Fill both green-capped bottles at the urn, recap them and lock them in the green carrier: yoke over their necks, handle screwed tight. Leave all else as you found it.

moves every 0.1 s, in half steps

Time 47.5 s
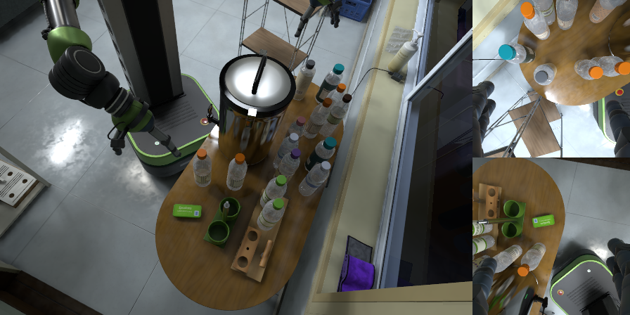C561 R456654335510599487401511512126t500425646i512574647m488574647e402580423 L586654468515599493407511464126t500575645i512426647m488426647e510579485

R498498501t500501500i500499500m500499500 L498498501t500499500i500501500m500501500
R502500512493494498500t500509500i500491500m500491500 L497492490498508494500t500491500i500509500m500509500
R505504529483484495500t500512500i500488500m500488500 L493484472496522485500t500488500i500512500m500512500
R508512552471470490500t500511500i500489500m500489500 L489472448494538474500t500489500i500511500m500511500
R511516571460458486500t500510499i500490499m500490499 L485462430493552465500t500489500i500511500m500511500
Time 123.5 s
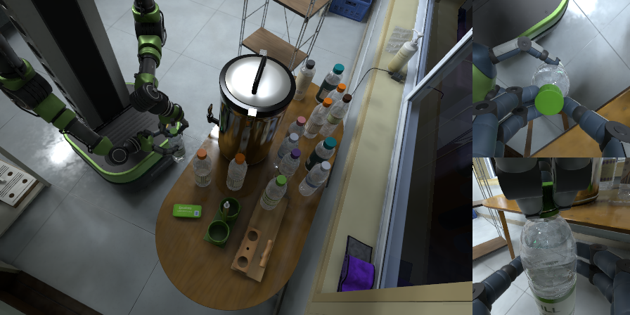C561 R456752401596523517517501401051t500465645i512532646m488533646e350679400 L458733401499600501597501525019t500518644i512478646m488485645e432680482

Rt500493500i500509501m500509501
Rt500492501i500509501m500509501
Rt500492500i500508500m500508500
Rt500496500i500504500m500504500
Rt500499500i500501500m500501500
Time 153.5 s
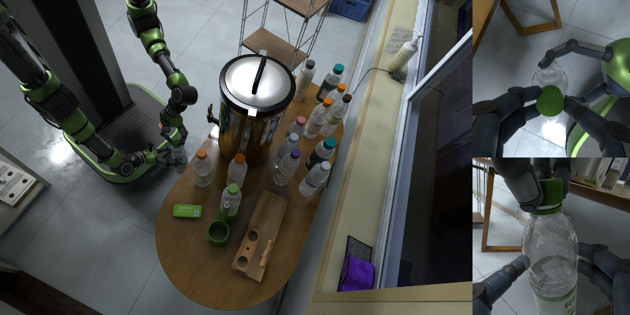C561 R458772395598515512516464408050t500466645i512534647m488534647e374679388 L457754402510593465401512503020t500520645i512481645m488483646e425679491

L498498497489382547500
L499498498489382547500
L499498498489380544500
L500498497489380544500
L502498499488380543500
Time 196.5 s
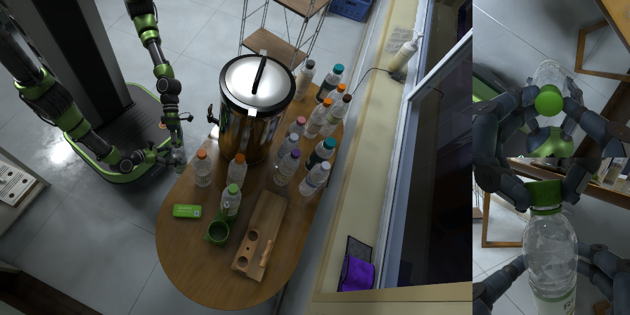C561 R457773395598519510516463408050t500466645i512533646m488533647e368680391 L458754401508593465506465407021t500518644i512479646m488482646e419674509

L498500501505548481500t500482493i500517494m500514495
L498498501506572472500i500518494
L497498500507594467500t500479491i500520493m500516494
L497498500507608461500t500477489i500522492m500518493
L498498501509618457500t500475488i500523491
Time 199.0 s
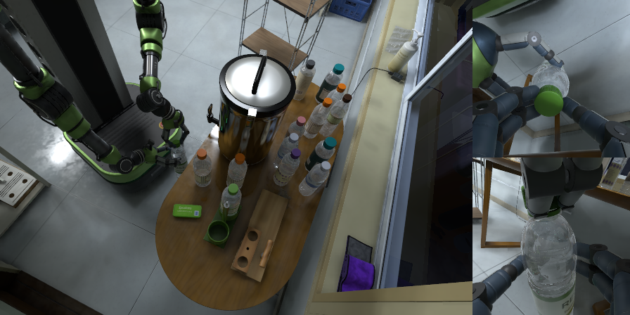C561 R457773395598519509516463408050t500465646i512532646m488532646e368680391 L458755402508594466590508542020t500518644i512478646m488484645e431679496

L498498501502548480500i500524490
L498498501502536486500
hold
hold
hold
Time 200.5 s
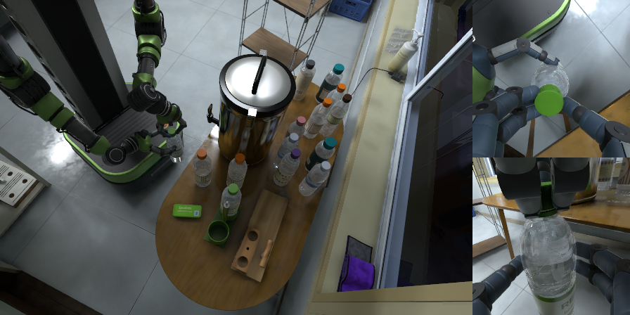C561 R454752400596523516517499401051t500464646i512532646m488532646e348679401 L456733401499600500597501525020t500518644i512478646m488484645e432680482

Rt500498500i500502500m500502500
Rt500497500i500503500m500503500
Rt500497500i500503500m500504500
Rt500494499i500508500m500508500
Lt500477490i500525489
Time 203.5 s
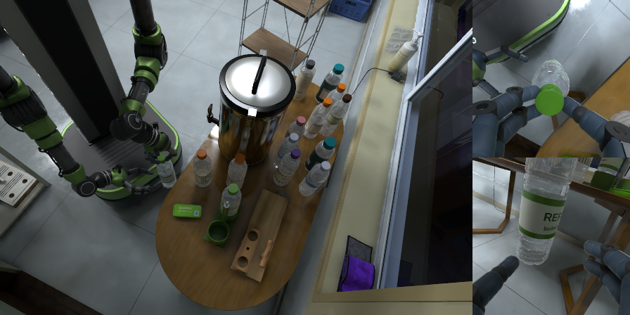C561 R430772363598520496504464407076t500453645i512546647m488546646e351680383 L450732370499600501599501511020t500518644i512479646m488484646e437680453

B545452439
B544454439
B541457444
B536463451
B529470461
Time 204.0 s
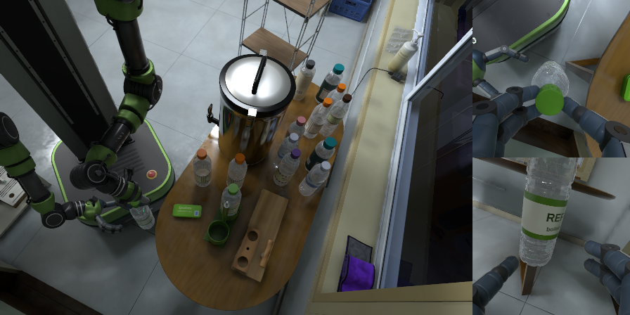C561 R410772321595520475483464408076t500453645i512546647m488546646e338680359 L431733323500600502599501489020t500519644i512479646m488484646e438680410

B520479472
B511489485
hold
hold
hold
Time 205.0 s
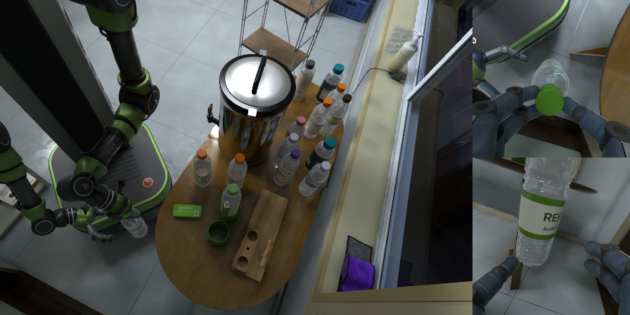C561 R406772314594520471480464409076t500453645i512546647m488546646e334680354 L427732316500600502599501485020t500519644i512479646m488484646e436680399

L503482485
L505466468500502500500
L509444444500504500500
L512428429499504498500
L516414418499504498500
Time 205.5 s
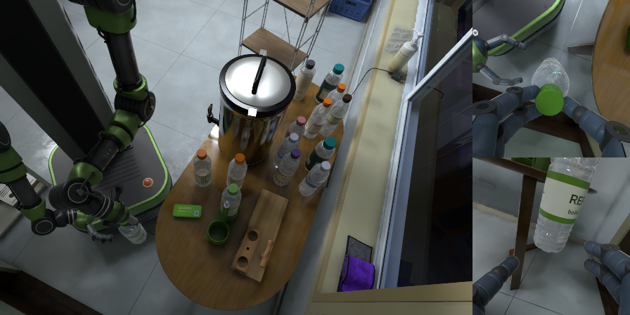C561 R406772314594520471480464409076t500453645i512546647m488546646e334680354 L428723306500600502599500483020t500519644i512479646m488484646e434680392

L518408414499506498500
L521404417500506500500
L525404419500506500500
L531402427500506500500
L539400430500508500500
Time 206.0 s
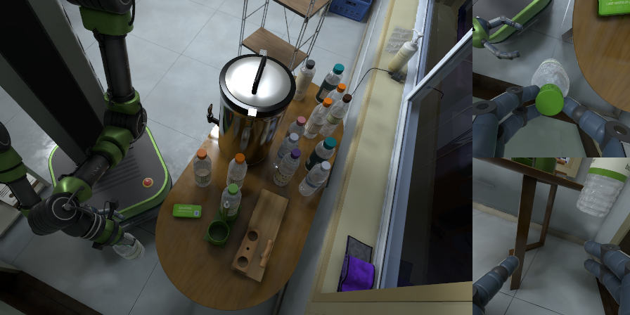C561 R406772314594520471480464409076t500453645i512546647m488546646e334680354 L433704288500600502598501479020t500519644i512479646m488484646e431677373

L549398440500508500500
L560398450500508500500
L572402463499508498500i500526488
L585408475499508498500
L596420492499508498500
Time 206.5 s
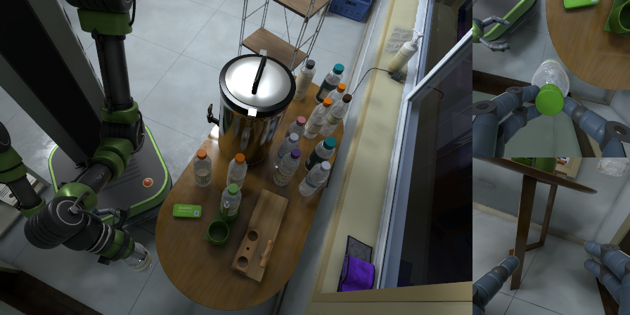C561 R406772314594520471480464409076t500453645i512546647m488546646e334680354 L446685279500600502596501473020t500519644i512479646m488484646e433671358

L603430507500508500500
L608444524500508500500
L613454535500508500500
L614468547
L612478554499506498500
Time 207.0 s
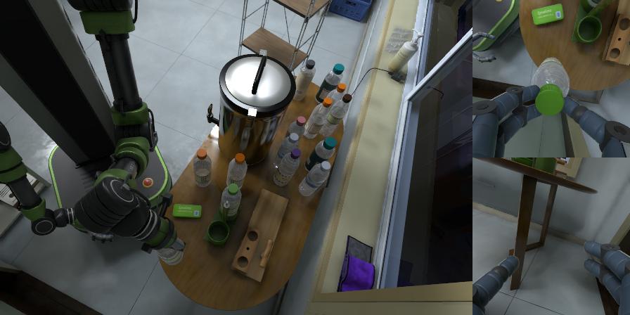C561 R406772314594520471480464409076t500453645i512546647m488546646e334680354 L472674284499600502595501467020t500519644i512479646m488484646e442670356

L610488561500506497500
L607496563
L602502564502504499500
L596506562500504500500
L578506553500504500500
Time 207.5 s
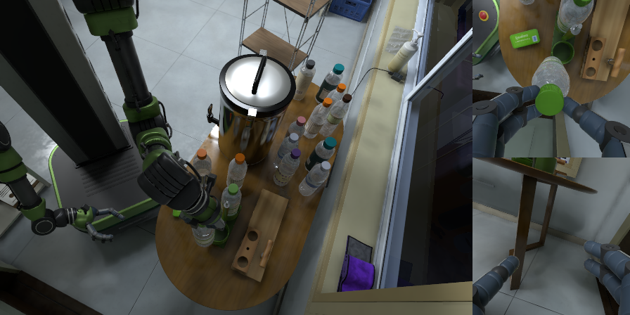C561 R406772314594520471480464409076t500453645i512546647m488546646e334680354 L495675297500600502593501464020t500519644i512479646m488484646e450672363

L558504541
L532500523
hold
hold
hold
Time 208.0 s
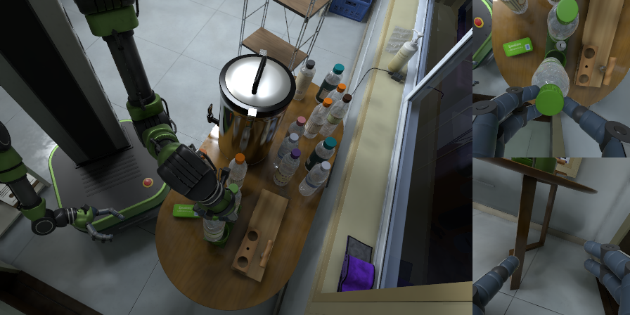C561 R406772314594520471480464409076t500453645i512546647m488546646e334680354 L500676301500600502593501463020t500519644i512479646m488484646e452673366

hold
hold
hold
hold
hold
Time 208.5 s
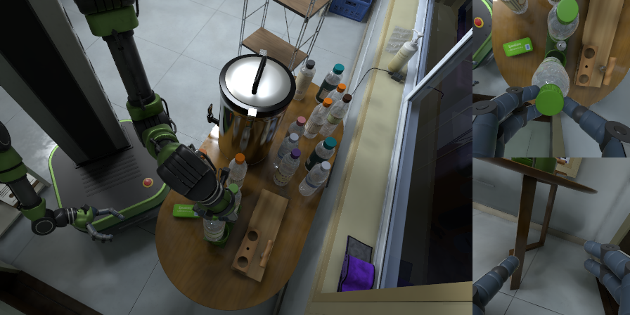C561 R406772314594520471480464409076t500453645i512546647m488546646e334680354 L500676301500600502593501463020t500519644i512479646m488484646e452673366

hold
hold
hold
hold
hold
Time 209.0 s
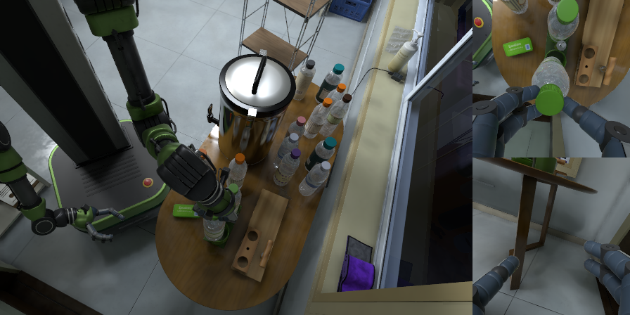C561 R406772314594520471480464409076t500453645i512546647m488546646e334680354 L500676301500600502593501463020t500519644i512479646m488484646e452673366

L513498510
L525502516
L528512519
L521520514
L512530508
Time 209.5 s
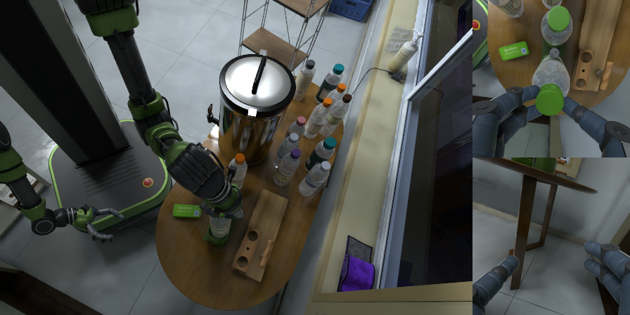C561 R406772314594520471480464409076t500453645i512546647m488546646e334680354 L505679303500600502593501463020t500519644i512479646m488484646e453674368

L504538505
L500552503
L498562501
L498556501t500478491m500516493
L498546501t500483494i500520492m500512495
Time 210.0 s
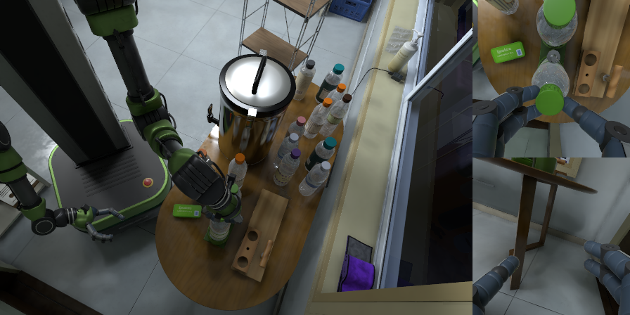C561 R406772314594520471480464409076t500453645i512546647m488546646e334680354 L505691304500600502593501463020t500519644i512479646m488485646e450676373

L498524501t500494499i500507498m500504499
Lt500501500i500499500m500499500
Lt500501499i500498500m500498500
Lt500503499i500497500m500497500
Lt500503500i500496500m500496500
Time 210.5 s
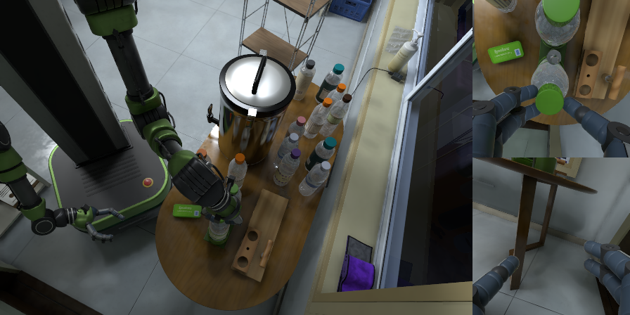C561 R406772314594520471480464409076t500453645i512546647m488546646e334680354 L505693304500600502593501463026t500522644i512476646m488481646e449676375

Lt500507500i500493500m500489500
Lt500506501i500495500m500488500
Lm500489500
Li500501500m500496500
Lm500501500
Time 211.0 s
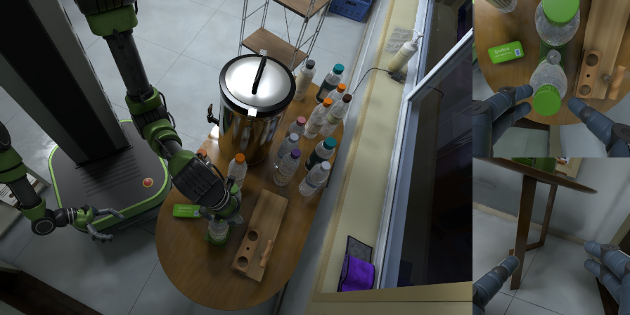C561 R406772314594520471480464409076t500453645i512546647m488546646e334680354 L505693304500600502593501463041t500528645i512471646m488469646e449676375

Lt500501500
hold
hold
L498476501
L496454495t500505500i500495500m500496500
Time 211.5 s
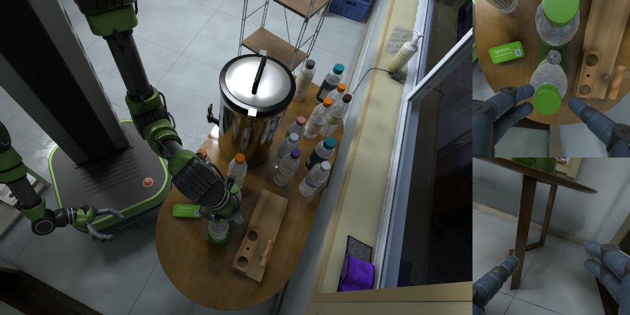C561 R406772314594520471480464409076t500453645i512546647m488546646e334680354 L505691304500600502593501463040t500529645i512472646m488471646e449676375

L482446468503502498500t500513500i500487500m500487500
L469460438507502497500t500513500i500487500
L464490411512502496500i500490500m500490500
L474518398513500494500
L498550402515502493500t500502500
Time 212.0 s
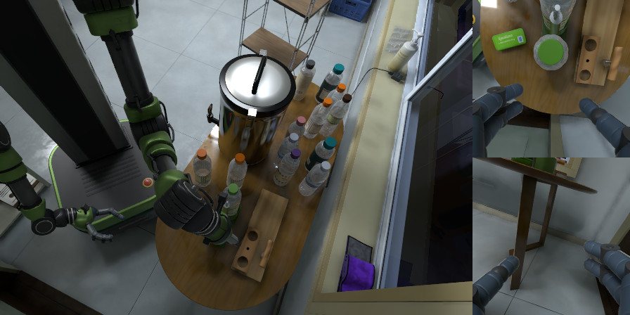C561 R406772314594520471480464409076t500453645i512546647m488546646e334680354 L500688288503600509593501462066t500542645i512459646m488459646e451672362

L523570417515502493500
L549584440515502493500
L566590460512502493500
L578592479511502494500
L583590492511502494500
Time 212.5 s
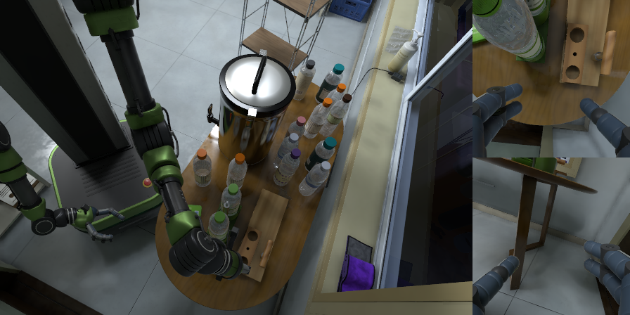C561 R406772314594520471480464409076t500453645i512546647m488546646e334680354 L511706277508598520592501461068t500543645i512458646m488458646e455666351

L588586504511502494500
L583582511508502494500
L561574513
L533564509500500497500
L512542506
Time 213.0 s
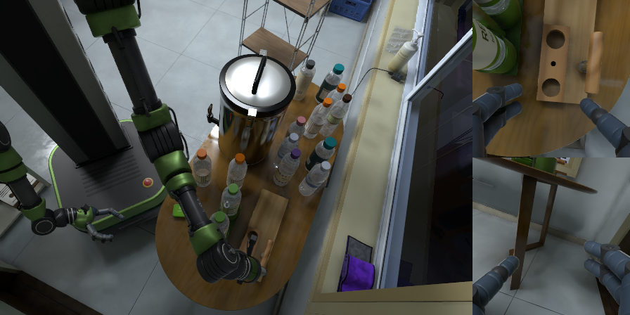C561 R406772314594520471480464409076t500453645i512546647m488546646e334680354 L525721278510596525592501461068t500543645i512458646m488458646e462661347

L502520503
hold
hold
hold
L498520501494502502500t500499500i500501500m500501500
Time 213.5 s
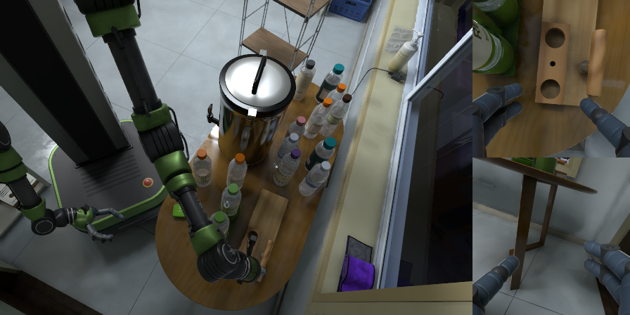C561 R406772314594520471480464409076t500453645i512546647m488546646e334680354 L525724278511596525592500461068t500543645i512458646m488458646e462661347

L497542502488502504500
L498568504488502504500
L498580504493500503500
L500574503
L498560501
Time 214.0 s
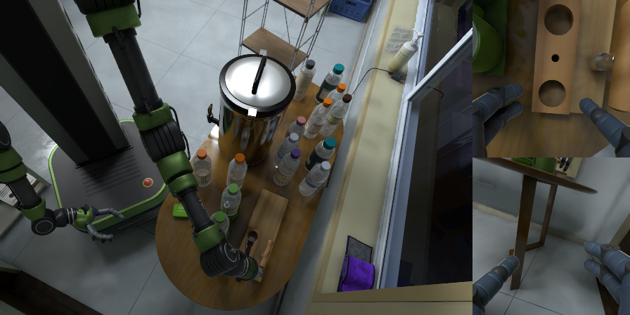C561 R406772314594520471480464409076t500453645i512546647m488546646e334680354 L525738279508598520592500460066t500542645i512459646m488459646e463661348

L498536501
hold
L500502500
Lt500496500i500504500m500504500
Lt500488500i500512500m500512500
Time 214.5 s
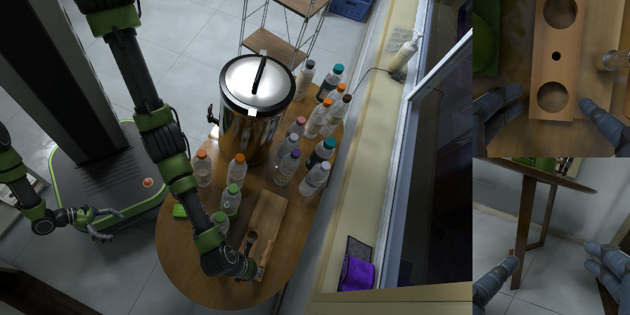C561 R406772314594520471480464409076t500453645i512546647m488546646e334680354 L525742279508598519592500460063t500541645i512461646m488460646e464660347

Lt500488500i500512500m500512500
Lt500493499i500505499m500505499
Lt500499500i500501500m500501500
Lt500487497i500509498m500509498
Lt500477493i500518496m500518496
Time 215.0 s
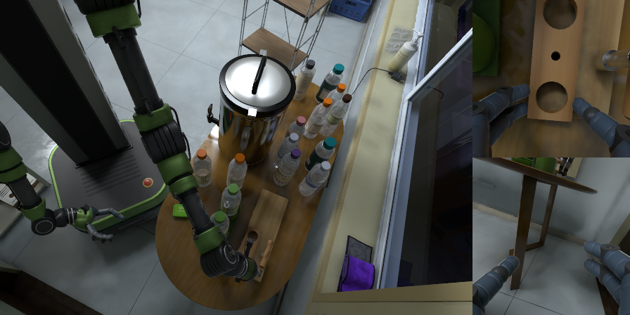C561 R406772314594520471480464409076t500453645i512546647m488546646e334680354 L525742279508598519592500460049t500533645i512467646m488467646e464660347

Lt500470490i500524494m500524494
Lt500472490
Li500524493m500524493
hold
Lm500524494
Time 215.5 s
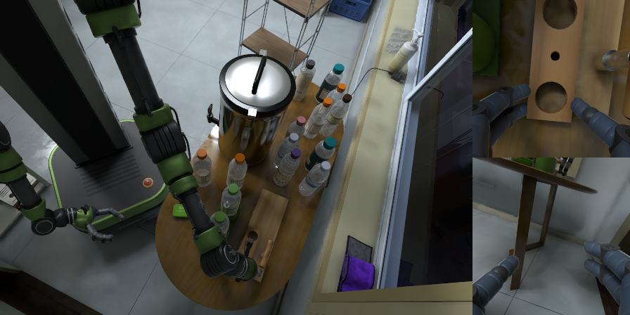C561 R406772314594520471480464409076t500453645i512546647m488546646e334680354 L525742279508598519592500460046t500531644i512468646m488468646e464660347

hold
hold
L498474501
L497448500
L489416493
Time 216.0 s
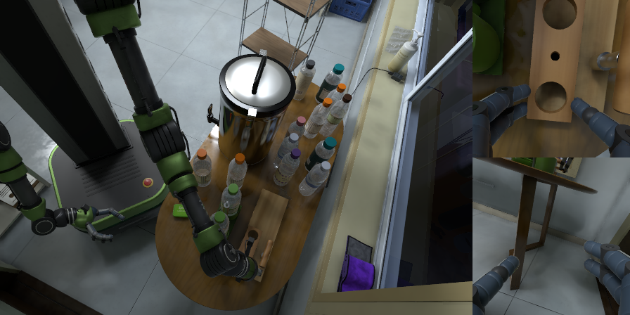C561 R406772314594520471480464409076t500453645i512546647m488546646e334680354 L525737278508598519592500460046t500531644i512468646m488468646e463661348

L483394488
L477378490
L478368497
L481364508
L484362515
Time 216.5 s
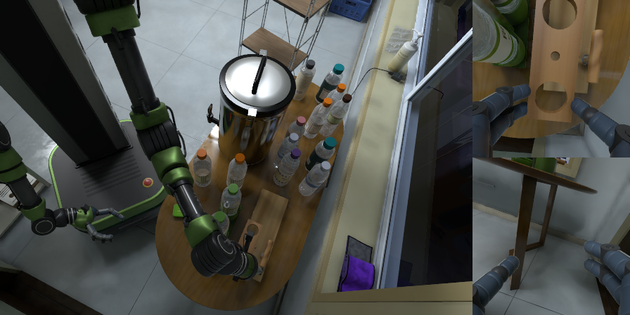C561 R406772314594520471480464409076t500453645i512546647m488546646e334680354 L520711278509598519592500460046t500531644i512468646m488468646e460664351

L487362523
L487364528
L480370542
L470382555
L454410577
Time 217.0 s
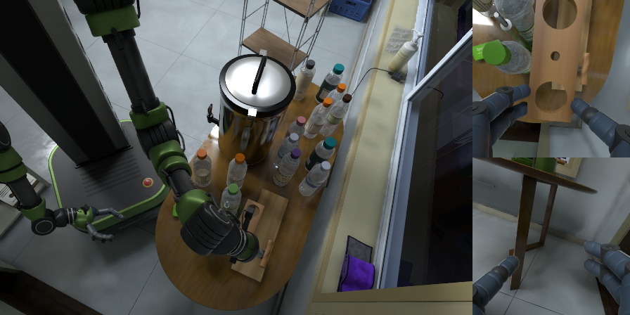C561 R406772314594520471480464409076t500453645i512546647m488546646e334680354 L516683286509598518592499460046t500531644i512468646m488468646e459665352

L442440597
L433470612
L428490619501498502500
L426502618
L429506616
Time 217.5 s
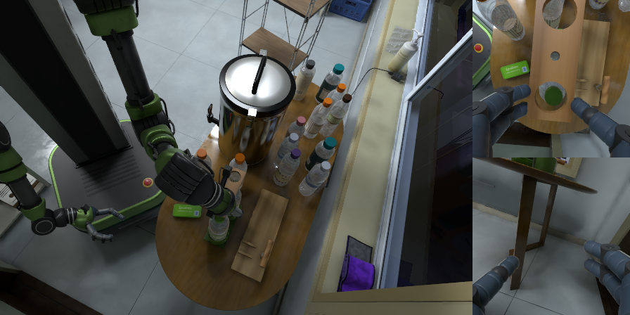C561 R406772314594520471480464409076t500453645i512546647m488546646e334680354 L502678309508598518592499460046t500531644i512468646m488468646e451674366

L439506600503498500500
L453504579
L469504548
hold
hold
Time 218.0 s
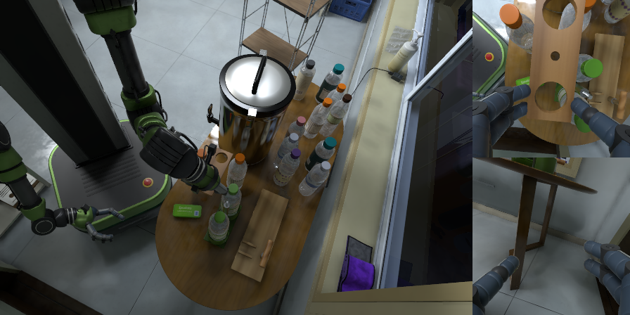C561 R406772314594520471480464409076t500453645i512546647m488546646e334680354 L494679322508598519592500461046t500531644i512468646m488468646e444678379

hold
Lt500474491
L502498499
L509504483
L520512461
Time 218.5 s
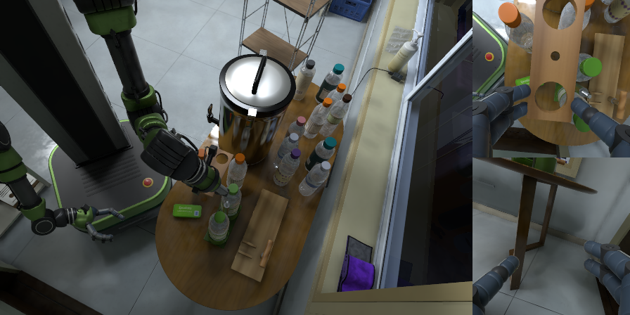C561 R406772314594520471480464409076t500453645i512546647m488546646e334680354 L494679321508598519592500461046t500531644i512468646m488468646e444678379

L531520439500502500500
L539522428
L540522425497502500500
L536522430
L526522449
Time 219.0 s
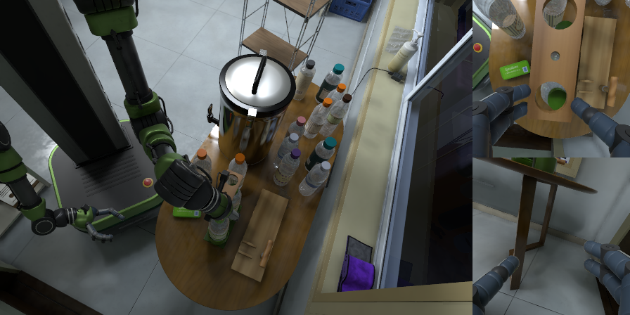C561 R406772314594520471480464409076t500453645i512546647m488546646e334680354 L502684307508598519592500460046t500531644i512468646m488468646e449675369

L515524470
L504524489
L502524499
L498522501
L500518503
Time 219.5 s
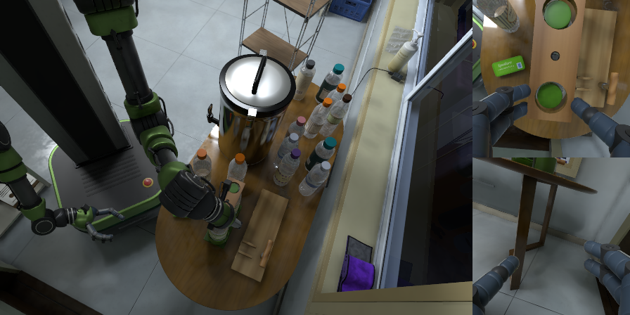C561 R406772314594520471480464409076t500453645i512546647m488546646e334680354 L504690303508598518592500460046t500531644i512468646m488468646e450674368

L498512501
hold
hold
hold
L500506500
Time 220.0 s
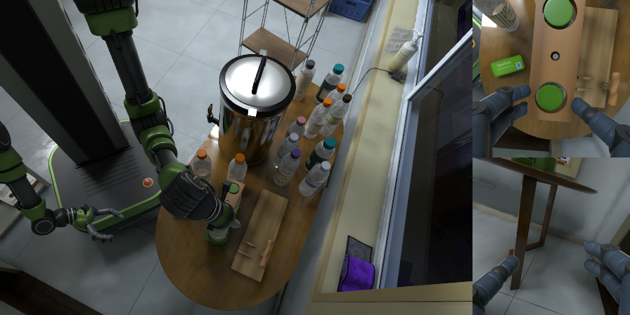C561 R406772314594520471480464409076t500453645i512546647m488546646e334680354 L504691303508598518592500460046t500531644i512468646m488468646e449675369

L500516500
L498524501
L500526503
L498522501
L498518501
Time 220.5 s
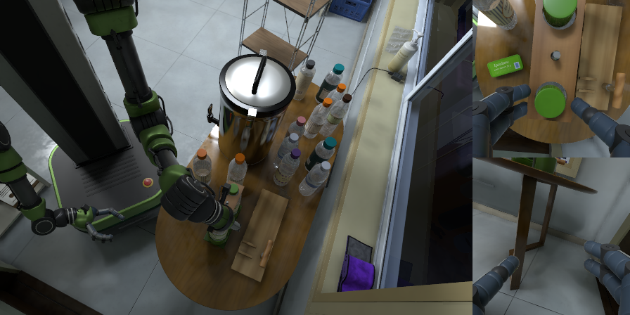C561 R406772314594520471480464409076t500453645i512546647m488546646e334680354 L504696303508598518592500460046t500531644i512468646m488468646e448675371

hold
hold
hold
hold
hold
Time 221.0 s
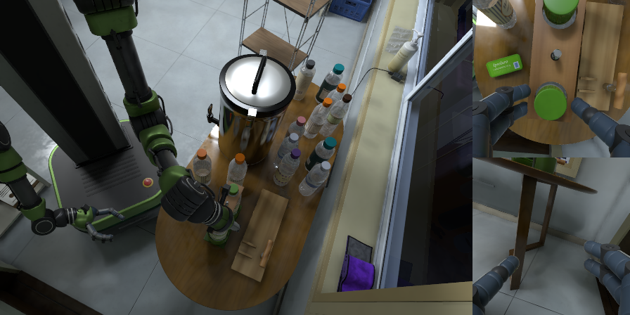C561 R406772314594520471480464409076t500453645i512546647m488546646e334680354 L504697303508598518592500460046t500531644i512468646m488468646e448676371

hold
hold
Lt500481495i500517496m500517496
Lt500494499i500505499m500505499
Lt500501500i500499500m500499500
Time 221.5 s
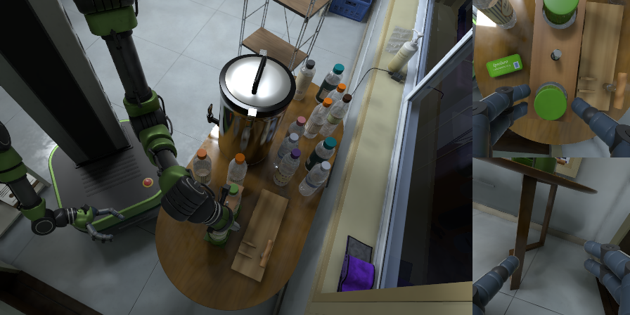C561 R406772314594520471480464409076t500453645i512546647m488546646e334680354 L504697303508598518592500460047t500532645i512468646m488467646e448676371

Lt500502500i500498500m500498500
Lt500503500i500497500m500497500
Lt500504500i500496500m500496500
Lt500508500i500494500m500494500
Lt500506500
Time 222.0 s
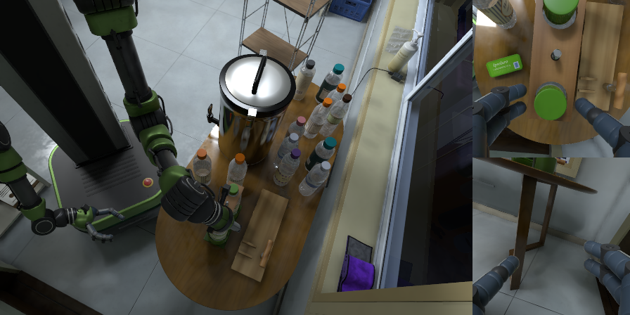C561 R406772314594520471480464409076t500453645i512546647m488546646e334680354 L504697303508598518592500460059t500538645i512462646m488462646e448676371

Lm500497500
Lt500501501
L501494502t500502501i500498500m500499500
L501472502
L501448502497498500500t500495500i500505500m500505500
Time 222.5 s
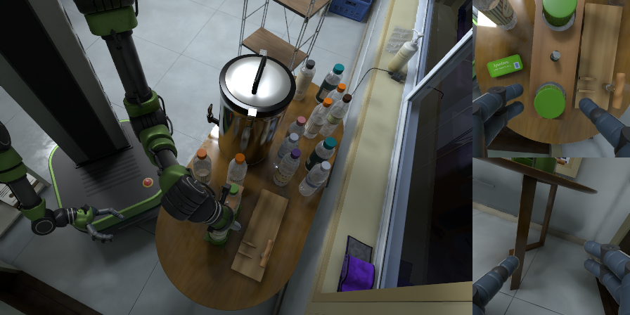C561 R406772314594520471480464409076t500453645i512546647m488546646e334680354 L504695303508598518592500460065t500542646i512459646m488460646e448675371

L505434496493490503500t500495500i500505500
L511436494485478507500t500495500
L520452489475462510500t500499500i500501500m500501500
L527472486467450513500t500492499i500506500m500506500
L530484483461442516500t500499500i500501500m500501500
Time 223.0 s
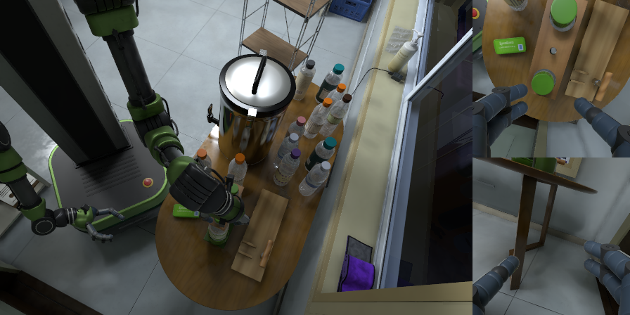C561 R406772314594520471480464409076t500453645i512546647m488546646e334680354 L507684300499600503598501482051t500534645i512466646m488466646e453673366

L533490484460438517500t500492499i500506500m500506500
L533492484460436517500t500502500i500499500m500499500
L536496484463436517500
L537500486463436517500i500498500
L537502486465436517500
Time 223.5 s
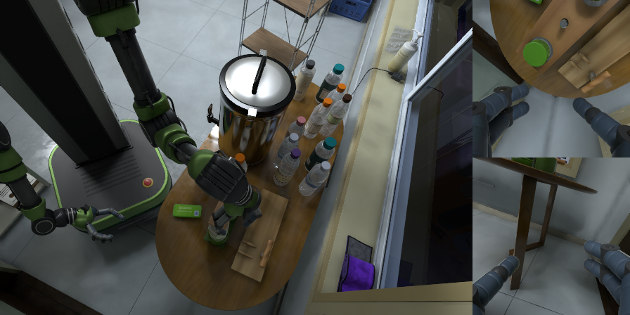C561 R406772314594520471480464409076t500453645i512546647m488546646e334680354 L515683296492596472595516527051t500535645i512466646m488467646e458672366

L538504487465436517500
L538504487465436517500
L540508489467434516500
L537510488468434518500
L537514488469432519500
